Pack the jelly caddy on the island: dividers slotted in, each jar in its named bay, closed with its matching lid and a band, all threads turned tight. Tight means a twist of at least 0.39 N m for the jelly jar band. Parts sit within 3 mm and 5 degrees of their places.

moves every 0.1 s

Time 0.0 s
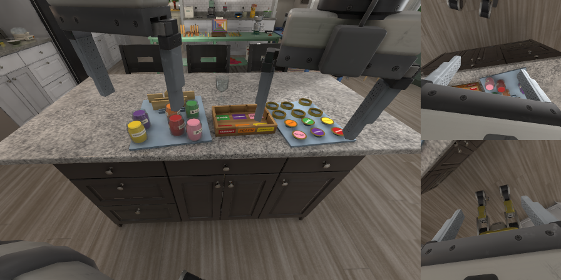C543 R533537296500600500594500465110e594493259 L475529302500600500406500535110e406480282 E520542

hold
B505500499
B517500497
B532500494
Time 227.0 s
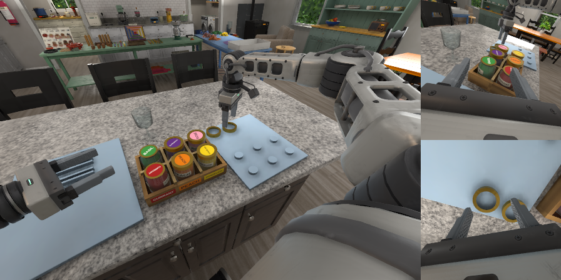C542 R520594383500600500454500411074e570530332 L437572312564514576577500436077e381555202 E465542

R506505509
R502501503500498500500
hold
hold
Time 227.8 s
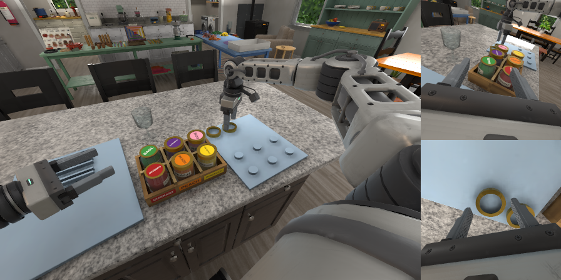C542 R520599384500600500457500410074e569532332 L437572313564514576577500436077e381555202 E465542

R500517500
R500511500
R500506499
hold
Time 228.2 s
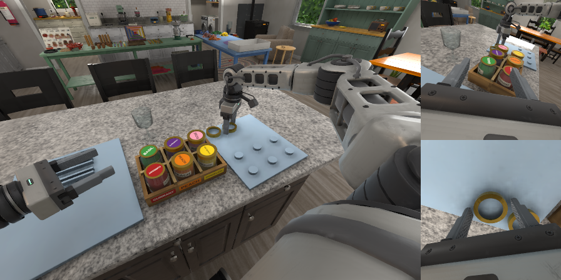C542 R520604384500600500457500410074e568534332 L437572312564514576577500436077e381555202 E465542

R500500500
R500500500500501500472
hold
hold
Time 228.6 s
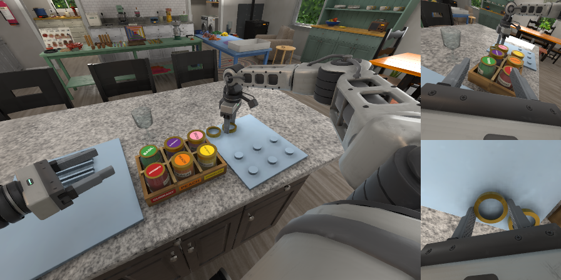C542 R520604384500600500456500410059e569534332 L437572313564514576577500436077e381555202 E465542

hold
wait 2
R500492500e501493500
R498484499500498500500
R490476493500494500500
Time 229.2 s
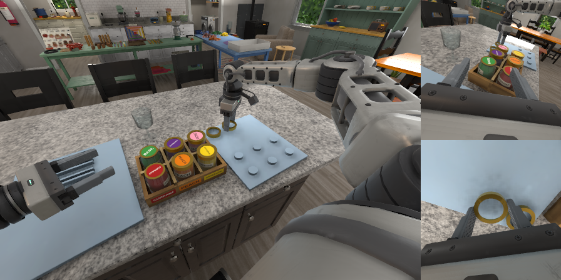C542 R519600383500600500458500409059e569533332 L437573313564514576577500436077e381555202 E465542

R483474486500490500500
R476473481500485500500
R471475478500483500500
R469478476500482500500
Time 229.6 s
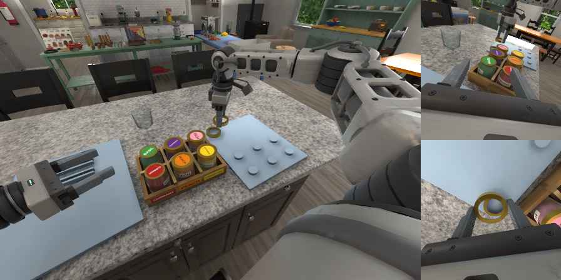C542 R509588375500600500479500402059e568529332 L437573313564514576577500436077e382555202 E465542

R469481475500482500500
R469483475500482500500
R467487475499482500500
R466492474499482500500
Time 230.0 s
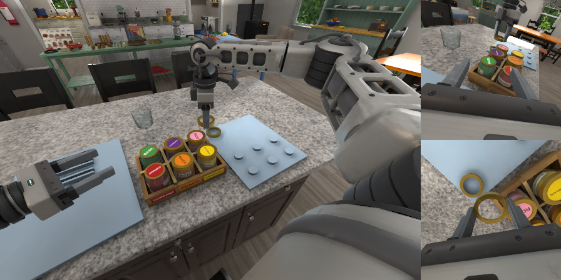C542 R495582364500600500507500400059e561526334 L437573313564514576577500436077e382555202 E465542

R466495474500482500500e477493504
R466498473500482500500
R465499472500483501500
R465500472500482500500
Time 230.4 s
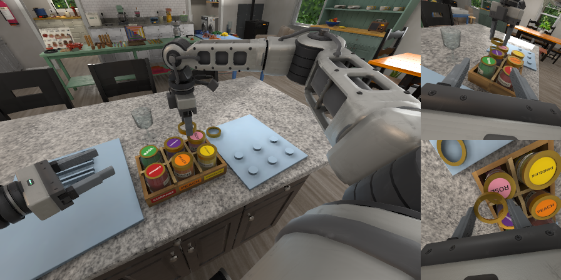C542 R479581352500600500533500406059e551524336 L437573313564514576577500436077e381555202 E465542

R465500473500482500500
R465500473499482500500
R465500473499482500500
R465499473500483500500
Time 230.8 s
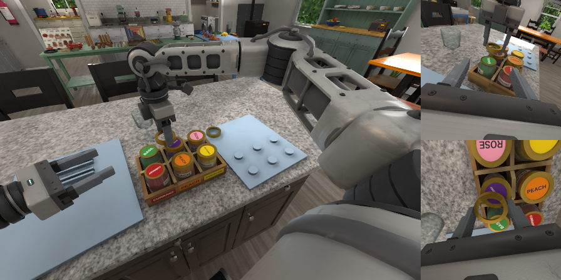C542 R464581340501600500557499418059e538524336 L437573312564514576577500436077e381555202 E465542

R467499474500484501500
R475500480500487501500
R483501487500491500500
R492500493500496500500
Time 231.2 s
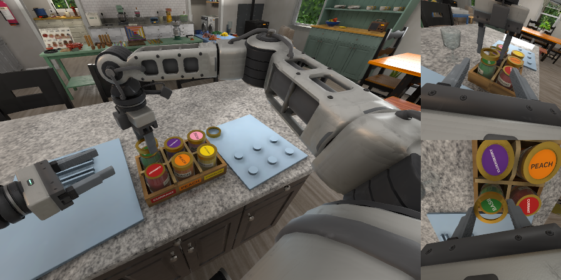C542 R455581333500600500570500429059e527524334 L437573313564514576577500436077e381555202 E465542

hold
R500500500
hold
hold
R500504500
